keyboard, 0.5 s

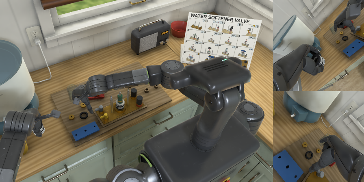R -215 897 682, -2 100 -3, -78 1 62, 72, tips 15 -12 123, 15 106 124, 6 43 75, -10 40 66, -22 39 59. L -339 795 484, 1 100 0, 37 0 -93, 34, tips 15 -22 124, 24 -71 125, 6 -72 125, -10 -43 56, -22 -42 51. Base. Camera 994, 3 75 66, 100 -5 0

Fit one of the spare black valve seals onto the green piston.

R> a1 f35 x32 thumb 0 24 -10 index 0 -21 -7 L> x15
